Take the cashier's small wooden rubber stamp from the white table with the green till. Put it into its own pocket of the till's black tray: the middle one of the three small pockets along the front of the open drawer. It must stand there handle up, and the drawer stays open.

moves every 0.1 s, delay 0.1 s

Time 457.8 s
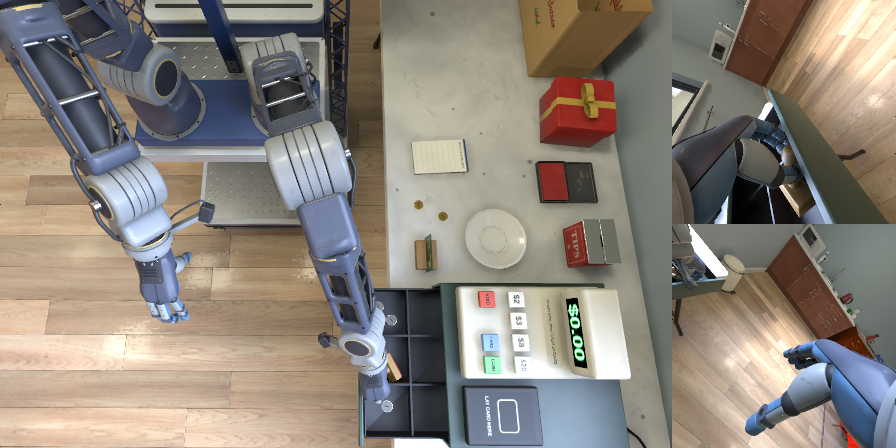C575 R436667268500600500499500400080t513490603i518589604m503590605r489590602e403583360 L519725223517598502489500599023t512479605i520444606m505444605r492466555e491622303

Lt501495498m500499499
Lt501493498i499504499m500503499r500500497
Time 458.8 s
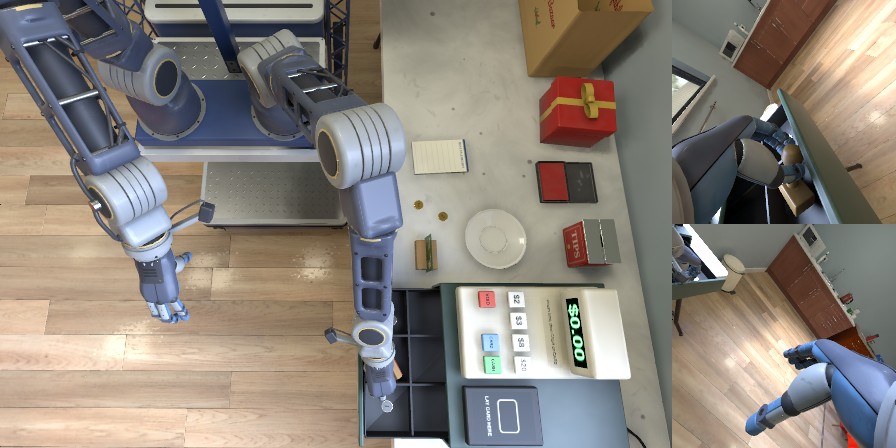C575 R436667268500600500499500400080t513490603i518589604m503590605r489590602e403583360 L520724224504600493484508598022t512478605i520444606m505444605r492466550e508622310

L506493506489495515500
L505494507489496515500
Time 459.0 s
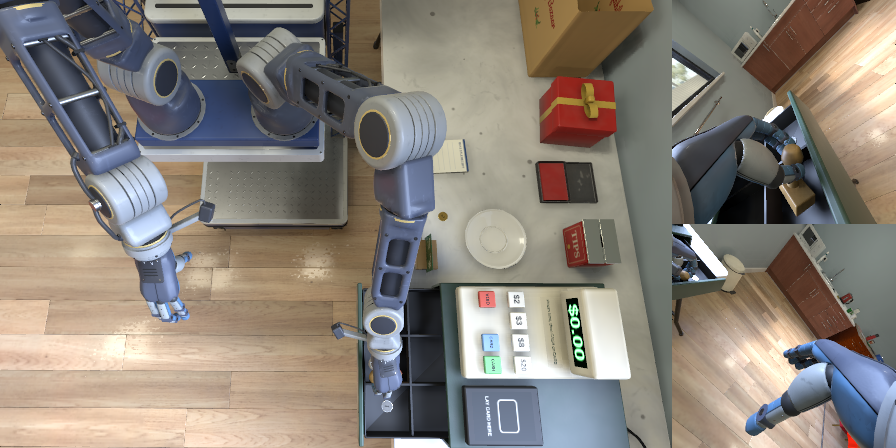C575 R436667268500600500499500400080t513490603i518589604m503590605r489590602e403583360 L521722225493599485479514597022t512478605i520444606m505444605r492465550e522626318

L506495507488496515500
R499499501 L505496507488495515500
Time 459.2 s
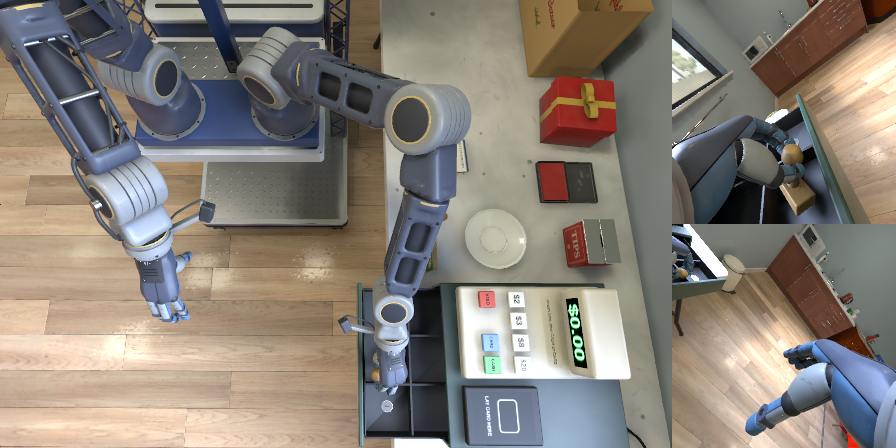C575 R436667268500600500499500400080t513490603i518589604m503590605r489590602e403583360 L522721226482595476474519595022t512478605i520444606m505444605r492465550e534632326

L506497508489495515500
L505498509489496515500
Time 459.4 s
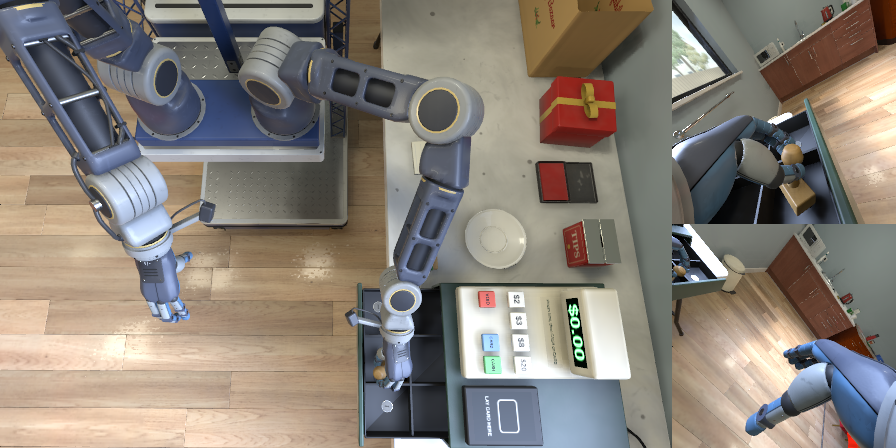C575 R436667268500600500499500400080t513490603i518589604m503590605r489590602e403583360 L523720227473590467467524591022t512478605i520444606m505444605r492465550e544641334

L505500509489496515500t502494499i499503499
L505501508489496514500
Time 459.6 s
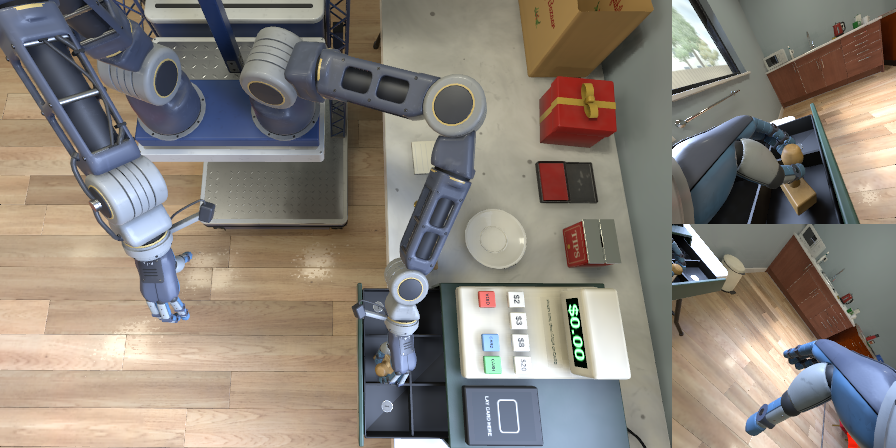C575 R436667268500600500499500400080t513490603i518589604m503590605r489590602e403583360 L524720229464584458461527588022t512478605i520444606m505444605r492465550e551652341

L505501508490496514500
L503500506493497510500
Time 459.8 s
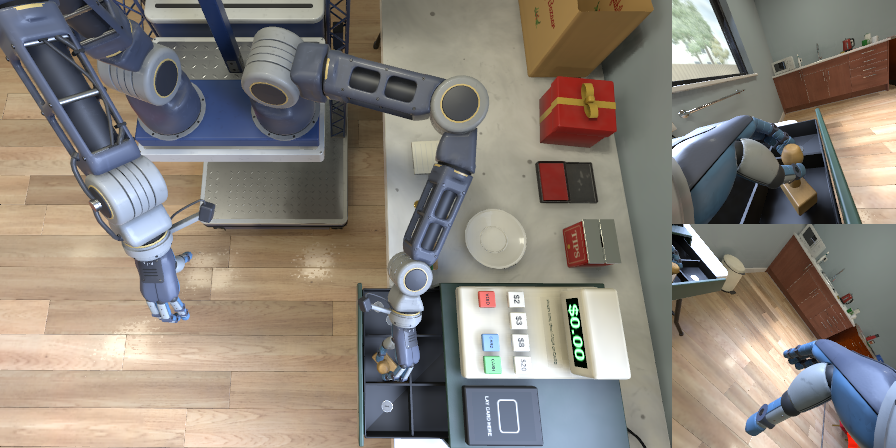C575 R436667268500600500499500400080t513490603i518589604m503590605r489590602e403583360 L525720230457576451455530584022t513478605i520443606m505444605r492465550e556664348

hold
hold
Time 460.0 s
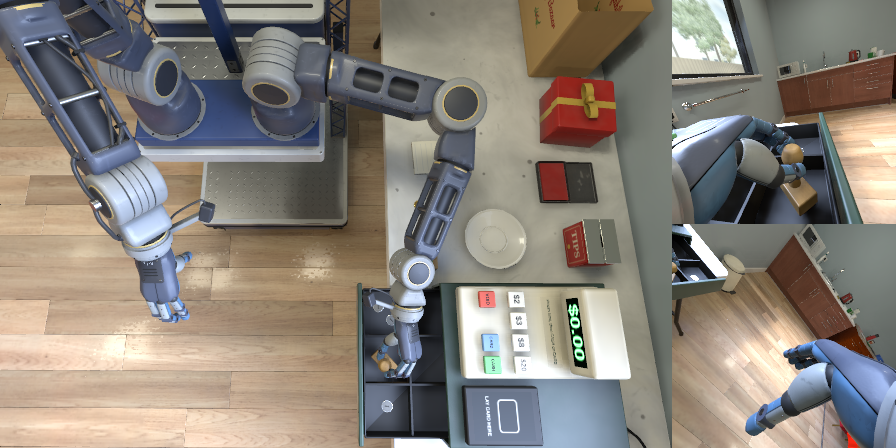C575 R436667268500600500499500400080t513490603i518589604m503590605r489590602e403583360 L526720231454571447452530582022t513478605i520443606m505444605r492465550e558672353

L503501504497500505500
R500499501 L506502506494500509500
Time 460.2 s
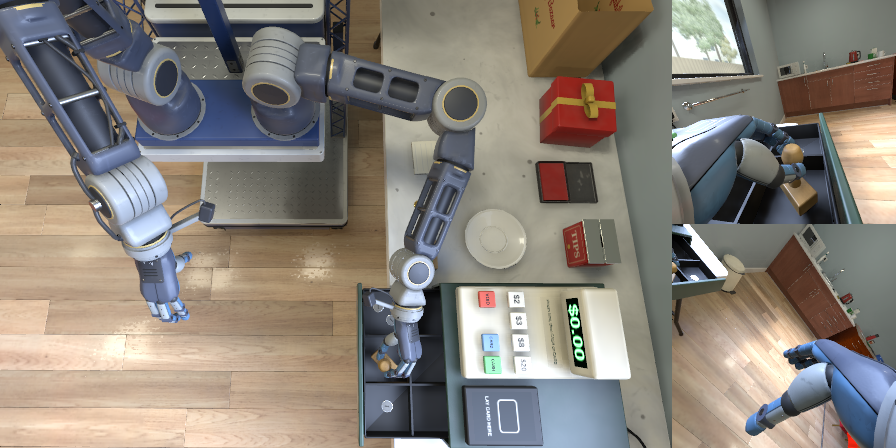C575 R436667268500600500499500400080t513490603i518589604m503590605r489590602e403583360 L526720231453570446452530582022t513478605i520443606m505444605r492465550e558673353

L505502505495500507500
L501501502t501496499i500503499m500501499
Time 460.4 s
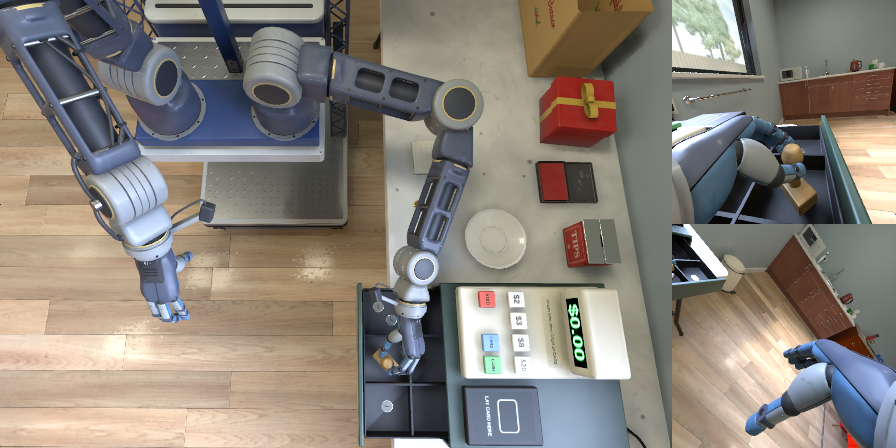C575 R436667268500600500499500400080t513490603i518589604m503590605r489590602e403583360 L527721233448563443449531581022t513478605i520443606m505444605r492465550e558681357

Lt500499500i500501500m500501500
Lt500501500i500499500m500499500
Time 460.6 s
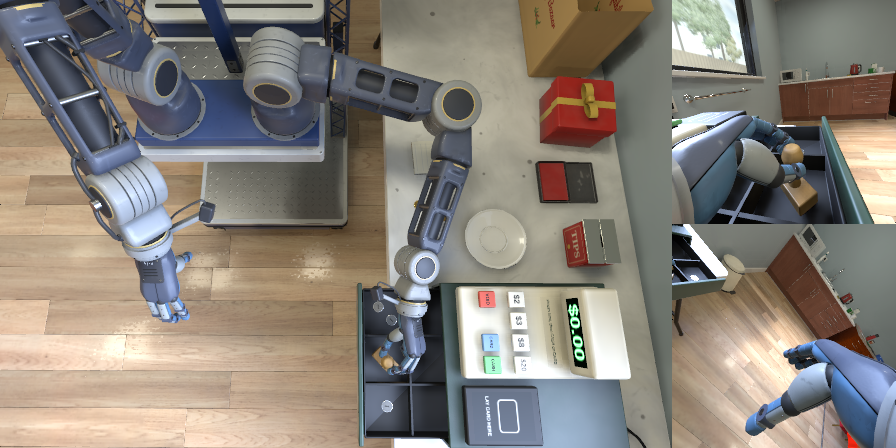C575 R436667268500600500499500400080t513490603i518589604m503590605r489590602e403583360 L527721233447563443449531580022t513478605i520443606m505444605r492465550e558682357

Lt500503500i500497500m500497500
Lt500505500i500495500m500495500
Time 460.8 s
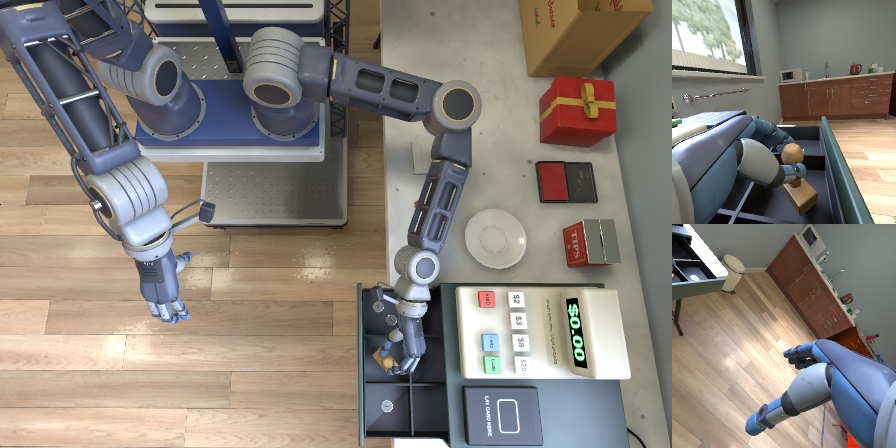C575 R436667268500600500499500400080t513490603i518589604m503590605r489590602e403583360 L527721233447563443449531580024t513479605i520442606m505443605r492465550e558682357

Lt500515500i500485500m500485500r500501503
Lt500513500i500487500m500487500r500501504
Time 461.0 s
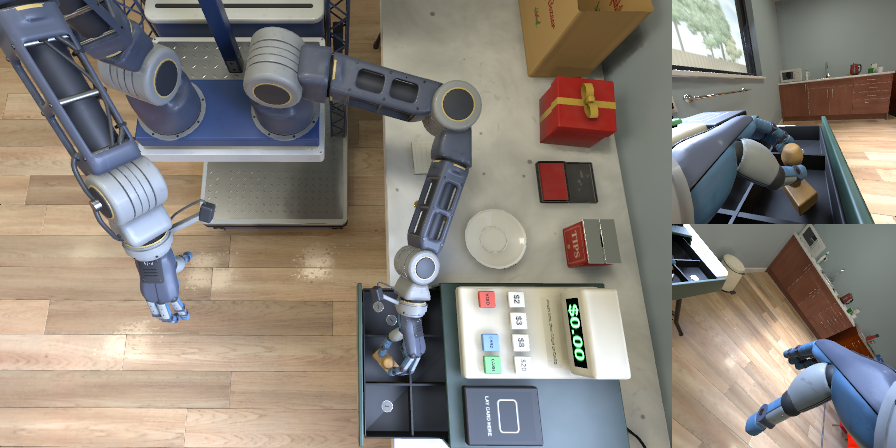C575 R436667268500600500499500400080t513490603i518589604m503590605r489590602e403583360 L527721233447563443449531580030t513482605i520439606m505440605r492465550e558682357

Lr500501504
Li500498500r500500503
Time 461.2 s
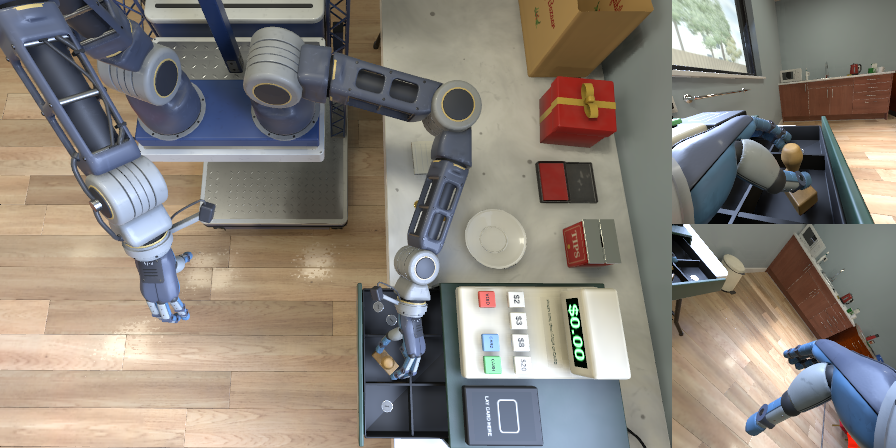C575 R436667268500600500499500400080t513490603i518589604m503590605r489590602e403583360 L527721233447563443449531580050t513491605i520429606m505430605r492466553e558682357

Lt500501500r500500502
hold
hold
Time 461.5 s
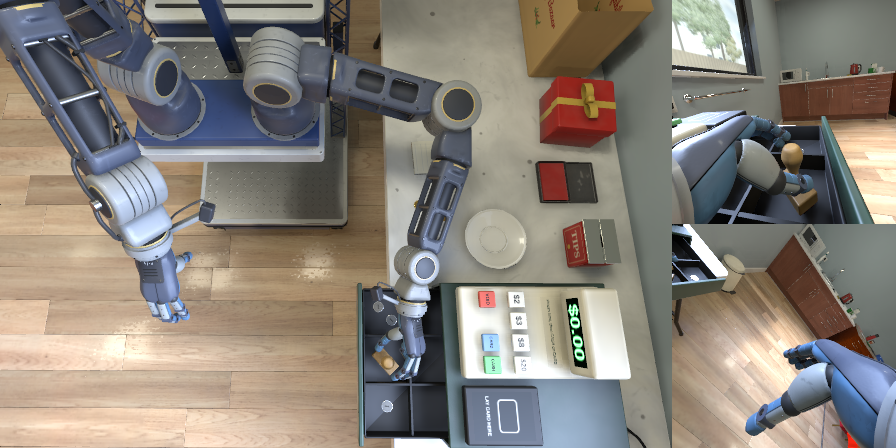C575 R436667268500600500499500400080t513490603i518589604m503590605r489590602e403583360 L527721233447563443449531580053t513494605i520429605m505428605r492466555e558682357

Li500500499
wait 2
L501493504t500504500i500496500m500496500
L503486508t500506499i500493500m500493500
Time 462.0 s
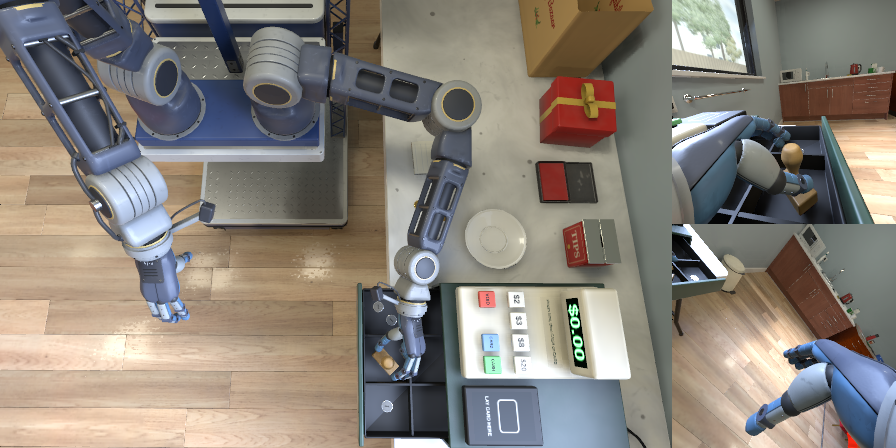C575 R436667268500600500499500400080t513490603i518589604m503590605r489590602e403583360 L527721233447563443449531580053t513494605i520429605m505428605r492466555e558682357

L505477513t500508499i500491500m500492500
L506469516t500506500i500494500
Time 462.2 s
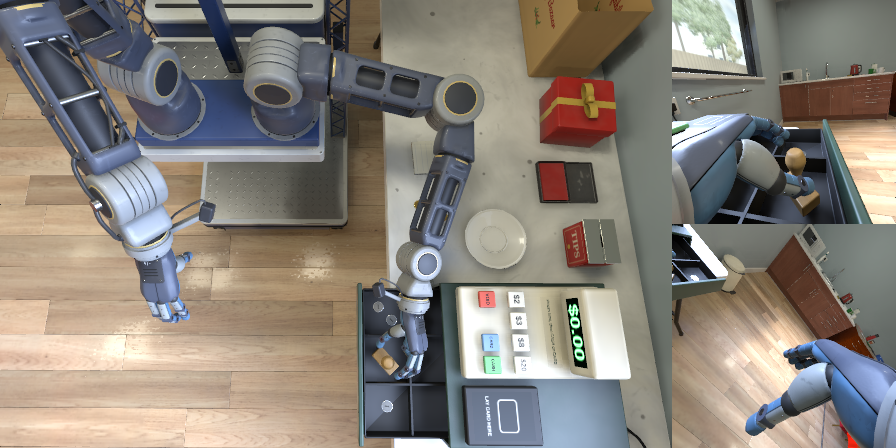C575 R436667268500600500499500400080t513490603i518589604m503590605r489590602e403583360 L528717235447563443449531580061t513497605i520424605m505424605r492466555e559679359

L506459516t500509500i500494501m500492500
L505452513t500504500i500496500m500496500
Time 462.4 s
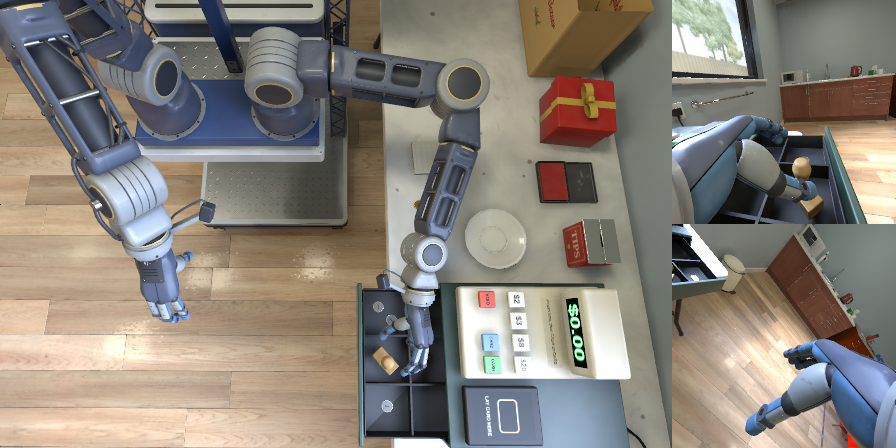C575 R436667268500600500499500400080t513490603i518589604m503590605r489590602e403583360 L530707239448563443449531580072t513503605i520418605m505419605r492466555e560668364

L503454509t500508499i500493499m500491500
L502462506
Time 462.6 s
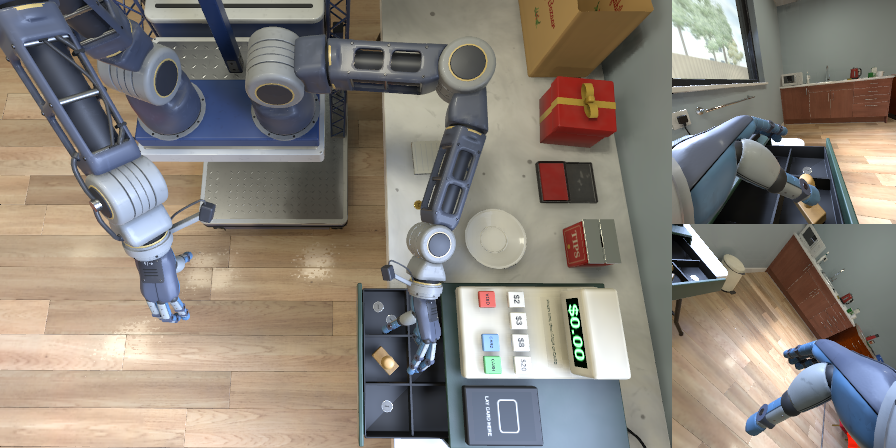C575 R436667268500600500499500400080t513490603i518589604m503590605r489590602e403583360 L531699241448563443449531580077t513505604i520416606m505416605r492466555e560662365

L501478503i500495499
hold
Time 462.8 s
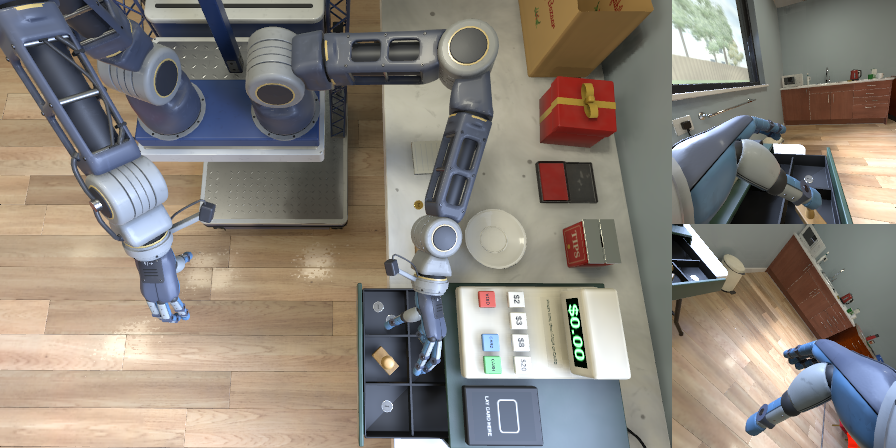C575 R436667268500600500499500400080t513490603i518589604m503590605r489590602e403583360 L531692242448563443449531580081t513509603i520412605m505411605r492466555e558653367

hold
hold
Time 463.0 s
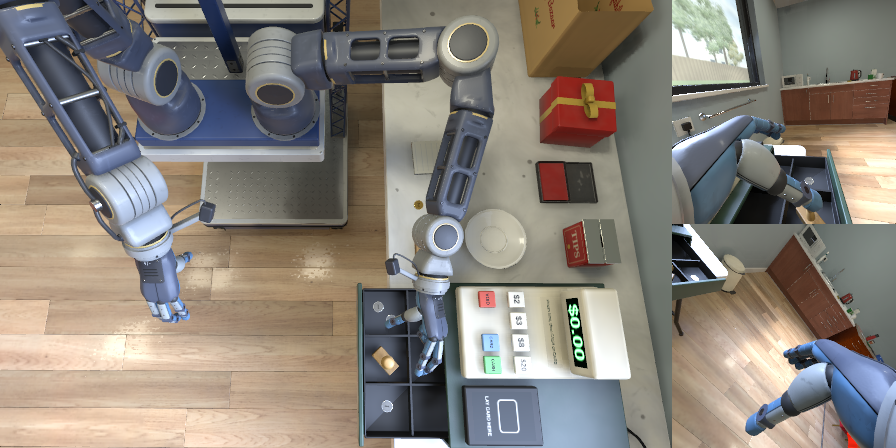C575 R436667268500600500499500400080t513490603i518589604m503590605r489590602e403583360 L532691242447563443449531580081t512510603i520411604m505410605r492466555e558651367

hold
hold
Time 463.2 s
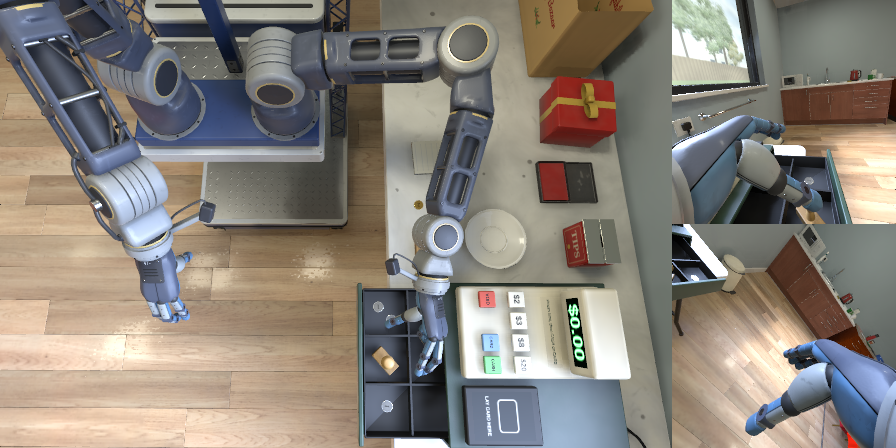C575 R436667268500600500499500400080t513490603i518589604m503590605r489590602e403583360 L532691242447563443449531580081t512510603i520411604m505410605r492466555e558651367

hold
hold
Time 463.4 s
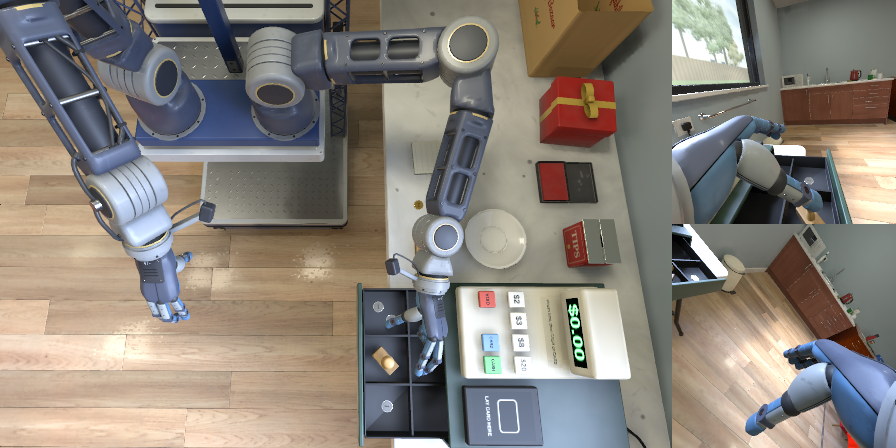C575 R436667268500600500499500400080t513490603i518589604m503590605r489590602e403583360 L532691242447563443449531580081t512510603i520411604m505410605r492466555e558651367

hold
hold
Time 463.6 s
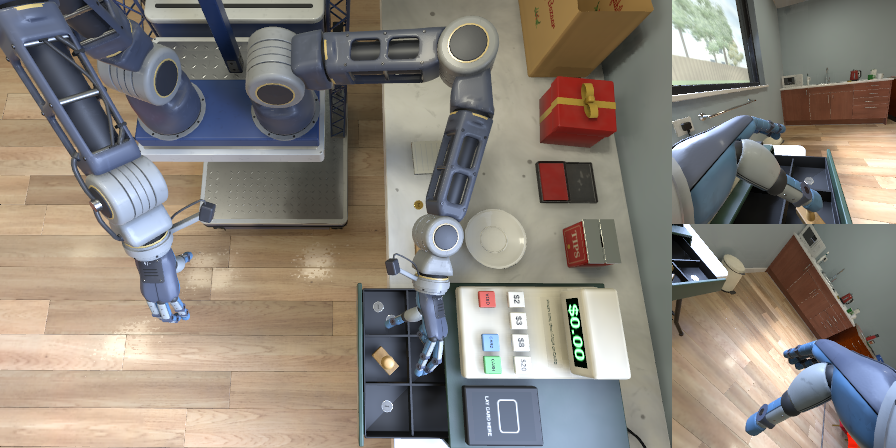C575 R436667268500600500499500400080t513490603i518589604m503590605r489590602e403583360 L532692242447563443449531580081t512510603i520411604m505410605r492466555e558651367

done
